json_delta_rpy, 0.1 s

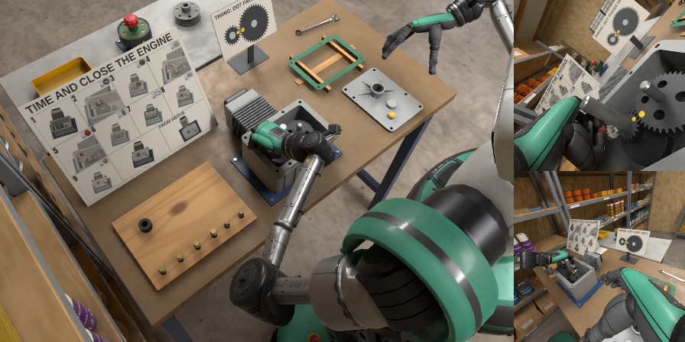R 370 -306 1128, -30 64 -71, 91 42 0, 96, tips 15 -12 123, 21 106 124, 4 106 125, -13 107 122, -28 104 102. L 476 78 977, 28 26 -92, -96 -1 -29, 2, tips 18 -34 106, 19 -57 108, 6 -45 63, -10 -43 56, -22 -42 51. Base. Camera 5 471 1926, 39 -32 -87, -63 -78 0

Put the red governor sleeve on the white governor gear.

{"left": {"position": {"x": 0.1, "y": -0.1, "z": 4.5}, "grip": 0.00}}
